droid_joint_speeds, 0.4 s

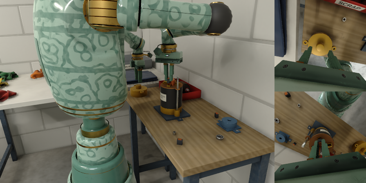R joints 89 17 -100 113 -131 99 23, 352 -24 964, 0 -1 -100, -69 73 -1, 11. L joints 84 68 -115 127 86 -77 86, 315 297 878, -1 0 -100, -3 -100 0, 54. Torso joints 377. Base. Camera -77 -857 1243, 29 89 -34, 94 -33 -4

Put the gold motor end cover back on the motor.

[-0.02, -0.01, -0.02, -0.05, -0.01, -0.03, -0.02, 1.00, -0.25, -0.13, -0.03, -0.21, -0.28, 0.24, -0.03, 0.51, 0.000, 0.000, 0.000, 0.000]
